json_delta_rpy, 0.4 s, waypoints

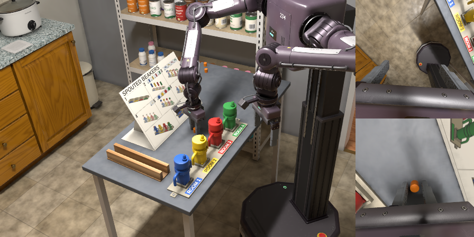R 444 -158 17, 0 0 -100, 28 -96 0, 29. L 342 312 298, 0 0 -100, 0 -100 0, 110. Base. Camera 898 1327 1183, -20 -79 -58, -95 30 -8

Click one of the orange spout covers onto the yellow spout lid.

{"right": {"position": {"x": 0.0, "y": 0.6, "z": 5.3}, "rotation": {"roll": 0.2, "pitch": 0.1, "yaw": -0.2}, "grip": 0.08}, "left": {"position": {"x": 0.1, "y": 0.0, "z": 0.0}, "rotation": {"roll": 0.1, "pitch": -0.1, "yaw": 0.0}}, "base": {"forward": 0.1, "left": -0.8, "turn_left": 0.0}}
